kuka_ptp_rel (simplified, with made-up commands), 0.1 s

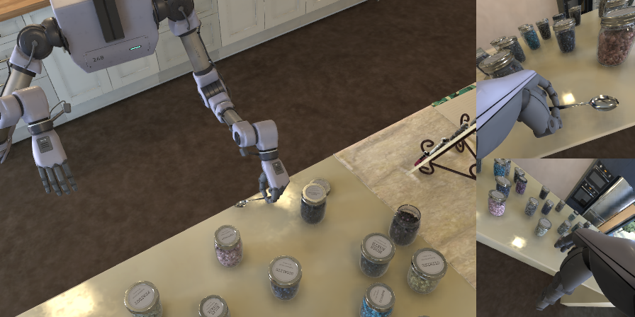R joints 27 41 132 -136 111 -151, 423 -257 299, 0 0 -100, 100 0 0, 96, tips 15 -12 123, 26 105 124, 5 106 125, -16 106 122, -40 102 103. L joints 11 10 94 17 -66 18, 561 290 31, 6 -31 -95, -98 -20 0, 0, tips 15 -36 108, 21 -52 110, 5 -44 67, -12 -41 60, -27 -39 54. Torso joints 590. Base. Camera 1457 -105 1335, -63 22 -75, 39 92 -6

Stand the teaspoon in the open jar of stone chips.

R: PTP_REL {A1 0.01, A2 -0.06, A3 0.00, A4 -0.05, A5 0.03, A6 -0.02}
L: PTP_REL {A1 -0.54, A2 -0.34, A3 2.23, A4 -1.15, A5 0.32, A6 -2.03}
